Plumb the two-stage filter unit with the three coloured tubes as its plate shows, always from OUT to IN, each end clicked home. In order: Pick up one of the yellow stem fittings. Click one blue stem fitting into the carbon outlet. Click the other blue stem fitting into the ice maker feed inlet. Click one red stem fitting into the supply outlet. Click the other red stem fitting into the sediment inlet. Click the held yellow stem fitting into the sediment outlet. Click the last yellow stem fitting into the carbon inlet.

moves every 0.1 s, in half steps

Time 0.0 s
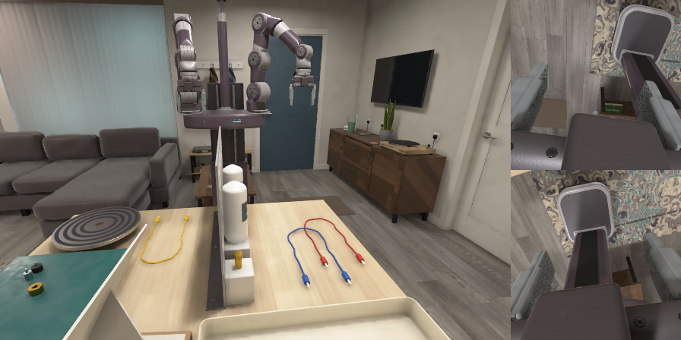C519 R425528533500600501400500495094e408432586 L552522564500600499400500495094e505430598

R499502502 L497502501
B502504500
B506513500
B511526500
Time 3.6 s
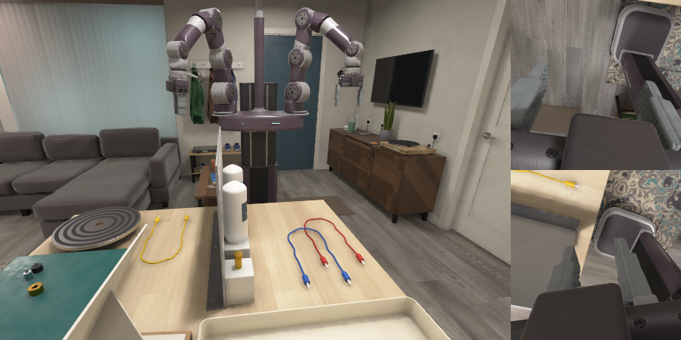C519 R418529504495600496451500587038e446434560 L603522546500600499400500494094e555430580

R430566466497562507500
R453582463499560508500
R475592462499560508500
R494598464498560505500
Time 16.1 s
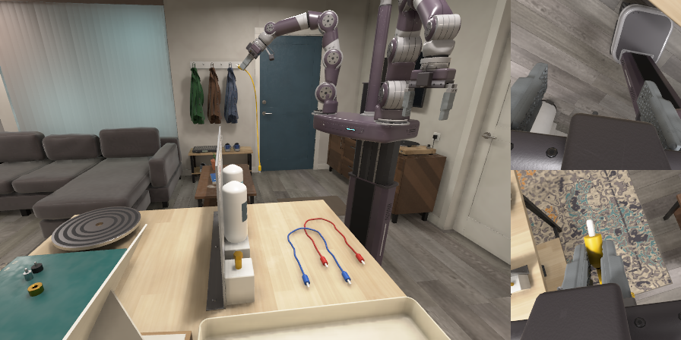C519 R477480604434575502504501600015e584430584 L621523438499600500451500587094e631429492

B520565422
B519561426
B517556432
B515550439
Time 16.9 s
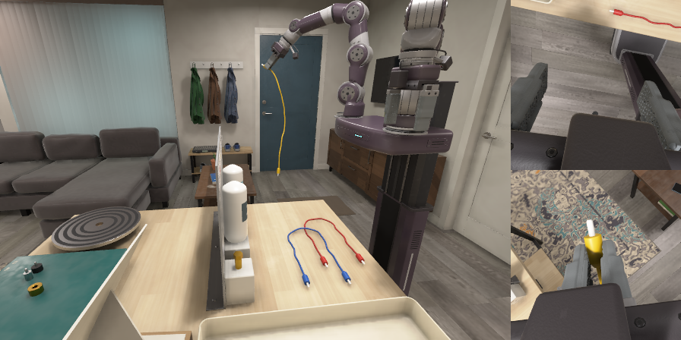C519 R512479606440575527541500591015e602430552 L584523399499600500487500599094e615429450

B502509490
hold
hold
hold
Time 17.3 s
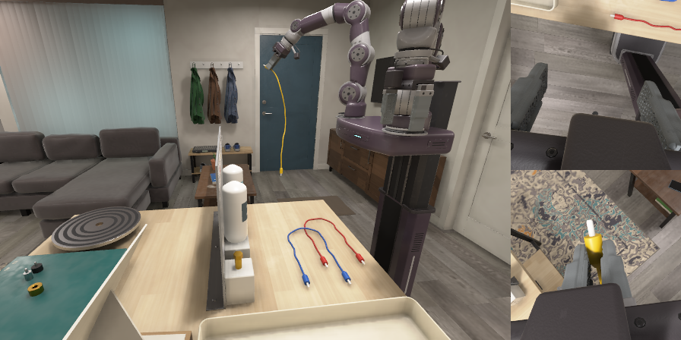C519 R513480607441576528543500590015e603430550 L582523398499600500488500599094e614429448

hold
hold
hold
hold
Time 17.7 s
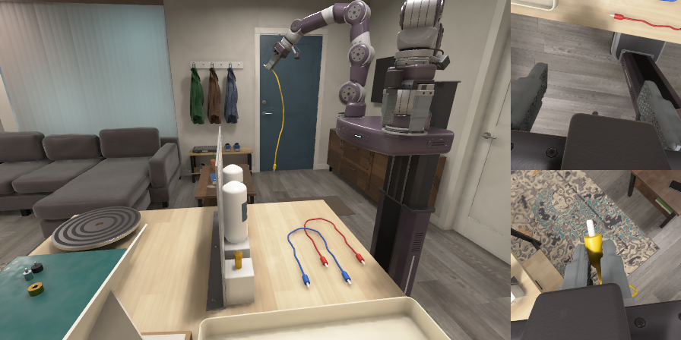C519 R513479607441575528543500590015e603430550 L582523398499600500488500599094e613429448

hold
hold
hold
hold
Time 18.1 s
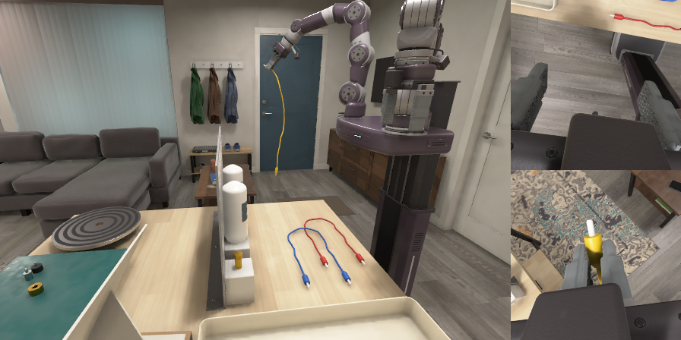C519 R513479607441575528543500590015e603430550 L582523398499600500488500599094e613429448

hold
hold
hold
hold
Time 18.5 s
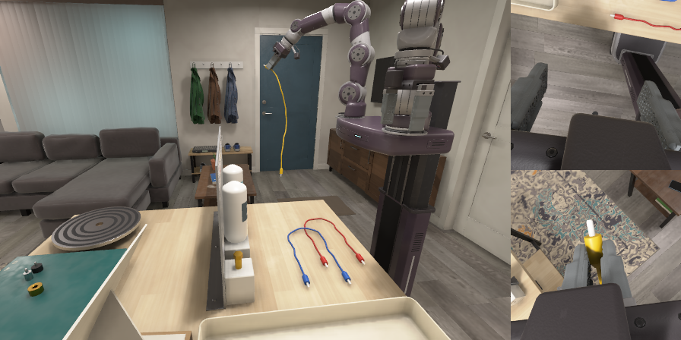C519 R513479607441575528543500590015e603430550 L582523398499600500488500599094e613429448

hold
hold
hold
hold
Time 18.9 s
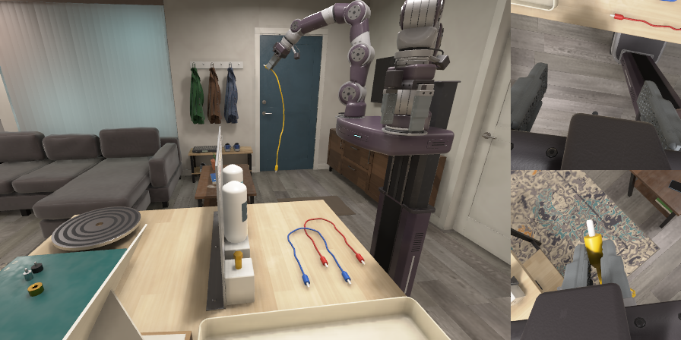C519 R513479607441575528543500590015e603430550 L582523398499600500488500599094e613429448

hold
hold
hold
hold
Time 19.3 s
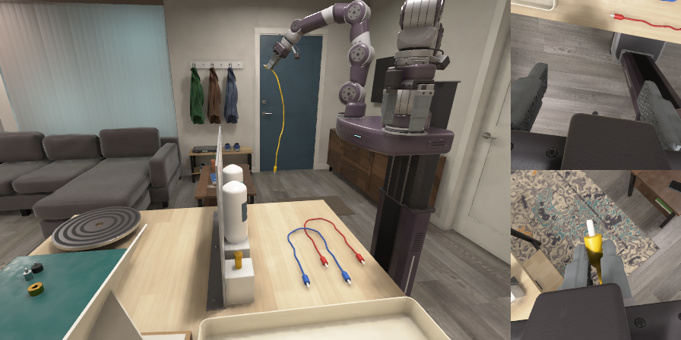C519 R513479607441575528543500590015e603430550 L582523398499600500488500599094e613429448

hold
hold
hold
hold
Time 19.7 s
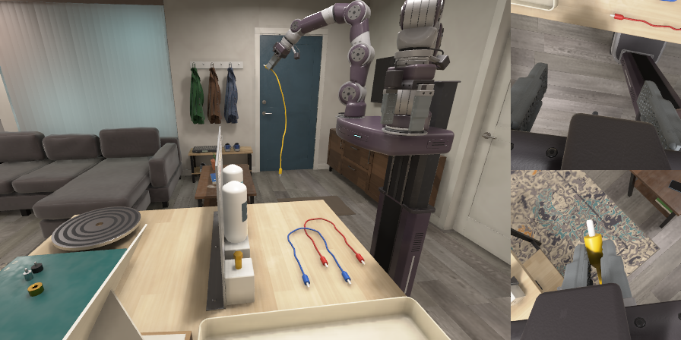C519 R513479607441575528543500590015e603430550 L582523398499600500488500599094e613429448

hold
hold
hold
hold
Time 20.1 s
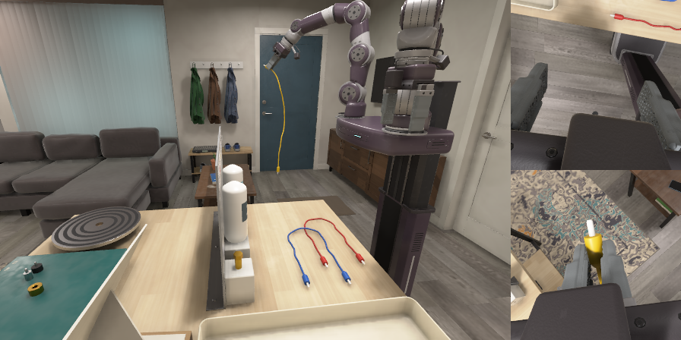C519 R513479607441575528543500590015e603430550 L582523398499600500488500599094e613429448

hold
hold
hold
hold
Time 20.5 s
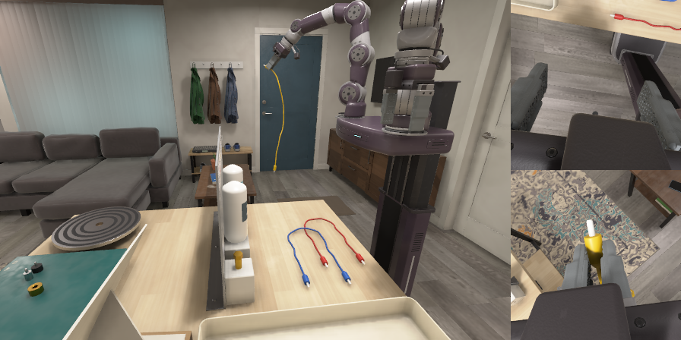C519 R513479607441575528543500590015e603430550 L582523398499600500488500599094e613429448

hold
hold
hold
hold
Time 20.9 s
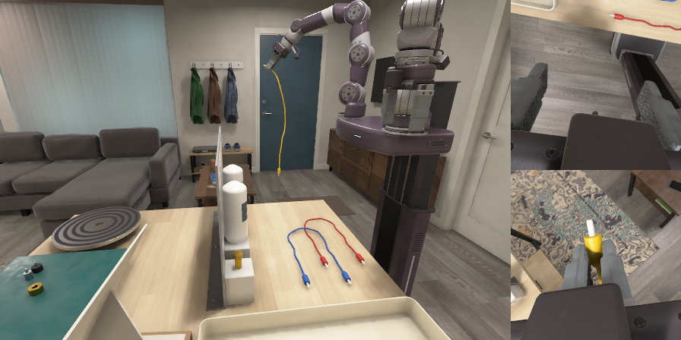C519 R513479607441575528543500590015e603430550 L582523398499600500488500599094e613429448

hold
hold
hold
hold
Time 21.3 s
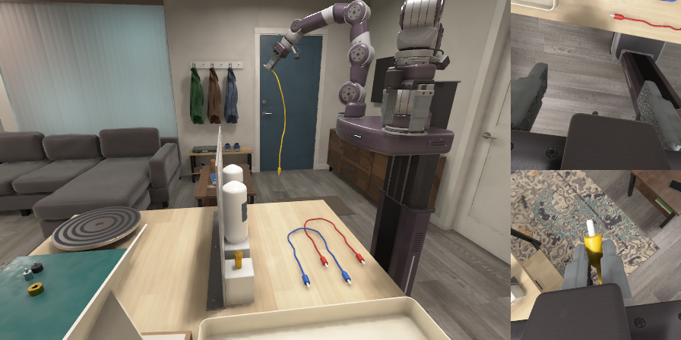C519 R513479607441575528543500590015e603430550 L582523398499600500488500599094e613429448

hold
hold
hold
hold
